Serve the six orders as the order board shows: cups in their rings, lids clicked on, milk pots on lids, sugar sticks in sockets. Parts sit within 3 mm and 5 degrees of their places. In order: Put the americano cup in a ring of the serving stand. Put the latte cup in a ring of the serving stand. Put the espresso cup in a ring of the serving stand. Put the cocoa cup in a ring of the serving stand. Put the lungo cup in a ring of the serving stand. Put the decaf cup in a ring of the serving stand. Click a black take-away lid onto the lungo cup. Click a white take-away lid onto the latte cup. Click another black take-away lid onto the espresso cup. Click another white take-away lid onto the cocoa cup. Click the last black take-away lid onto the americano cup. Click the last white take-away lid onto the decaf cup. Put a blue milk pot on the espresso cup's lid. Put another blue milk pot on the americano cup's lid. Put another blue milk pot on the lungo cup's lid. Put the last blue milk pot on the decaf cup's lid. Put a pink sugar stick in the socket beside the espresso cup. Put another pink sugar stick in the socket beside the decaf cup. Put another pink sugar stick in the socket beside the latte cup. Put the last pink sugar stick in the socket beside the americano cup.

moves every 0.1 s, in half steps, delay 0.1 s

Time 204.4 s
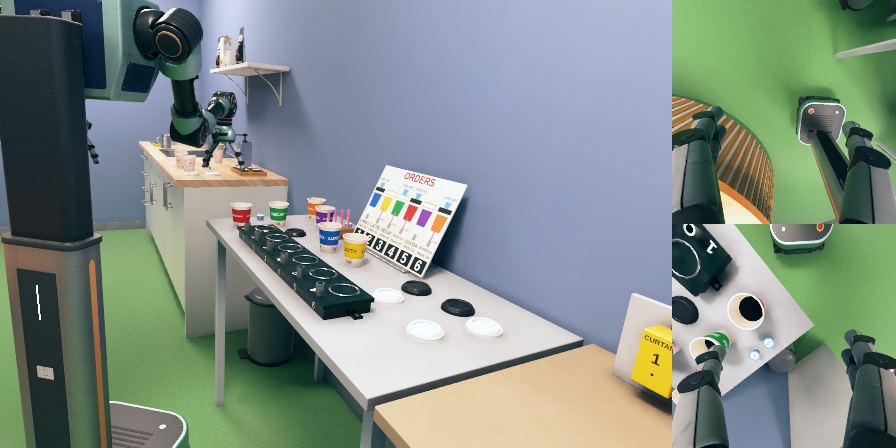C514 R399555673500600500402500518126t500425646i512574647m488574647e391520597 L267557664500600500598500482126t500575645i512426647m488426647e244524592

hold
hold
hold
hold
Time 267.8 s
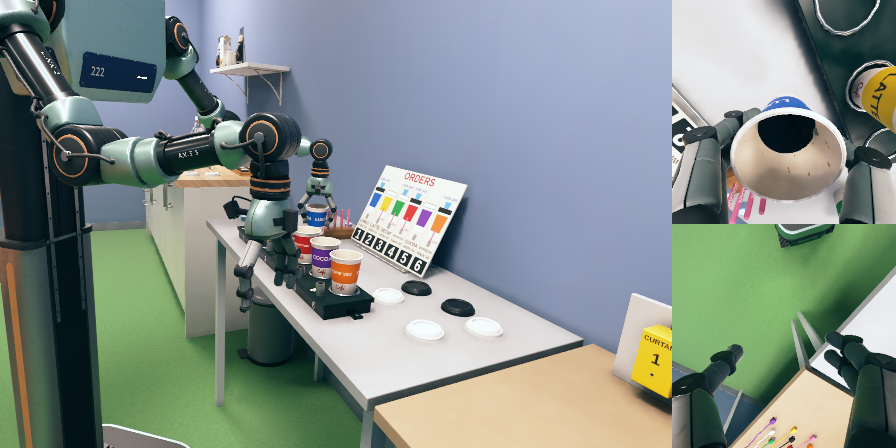C514 R479568412500600500542500591090t500445645i512553647m488553646e403523433 L492587612500600500400500507054t500539645i512468646m488468646e412518612

B473523500
B464531500
B455538500
B452542500
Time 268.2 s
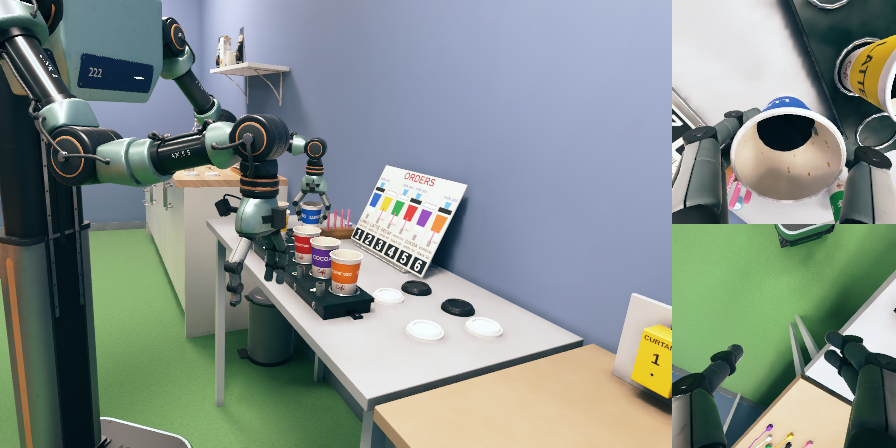C514 R472568421500600501542500591090t500445645i512553647m488553646e395523443 L485587621500600501400499507054t500539645i512468646m488468646e404518623

B451542500
B454540500
B459535500
B467529500
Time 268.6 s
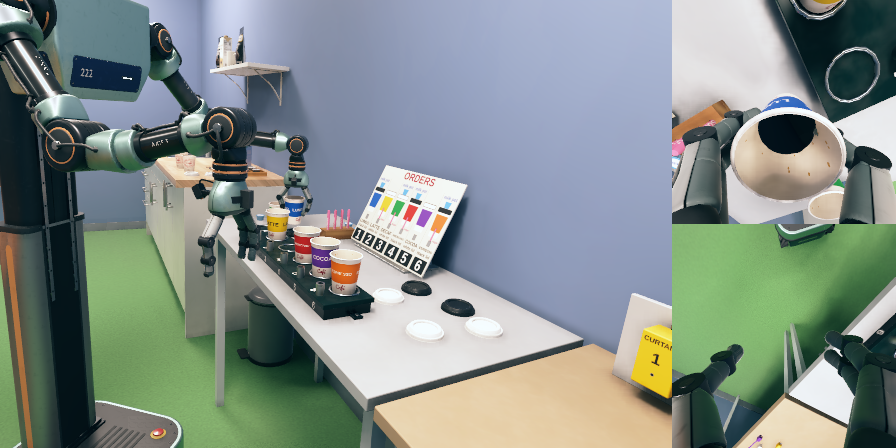C514 R456567445500600500542500591090t500445645i512553647m488553646e380523464 L469587644500600500400500507054t500539645i512468646m488468646e390518644

B476520500
B487511500
hold
hold
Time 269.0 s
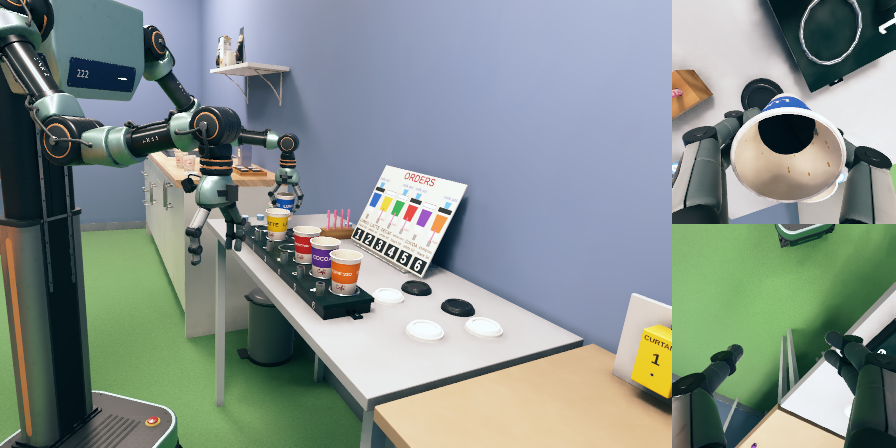C514 R447567456500600499542500591090t500445645i512553647m488553646e372522475 L460587656500600500400500507054t500539645i512468646m488468646e382519655

hold
hold
hold
hold
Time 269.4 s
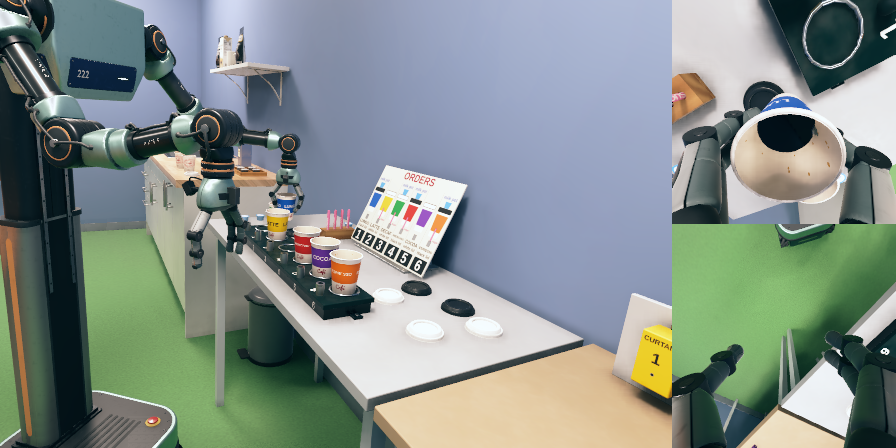C514 R449568454500600500542500591090t500445645i512553647m488553646e372522475 L462587654500600500400500507054t500539645i512468646m488468646e382518655

hold
hold
hold
hold
